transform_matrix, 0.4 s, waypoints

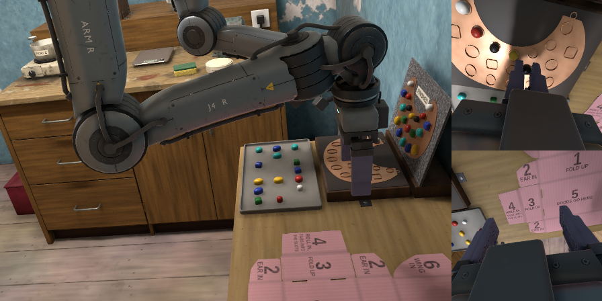R 358 -173 201, 0 0 -100, 0 -100 0, 94. L 417 122 68, 0 0 -100, 0 -100 0, 12. Base. Camera 247 -813 609, -13 87 -48, 99 7 -13
right matrix: 1.000 0.000 0.001 0.358 0.000 -1.000 -0.001 -0.173 0.001 0.001 -1.000 0.201; gripper: 0.094
left matrix: 1.000 0.000 -0.003 0.417 0.000 -1.000 -0.001 0.122 -0.003 0.001 -1.000 0.068; gripper: 0.012
base: 0.000 0.000 0.000

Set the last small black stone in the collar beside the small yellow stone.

right matrix: 1.000 0.000 0.000 0.358 0.000 -1.000 0.000 -0.173 0.000 0.000 -1.000 0.201
left matrix: 1.000 0.010 0.000 0.433 0.010 -1.000 -0.001 0.115 0.000 0.001 -1.000 0.065; gripper: 0.000
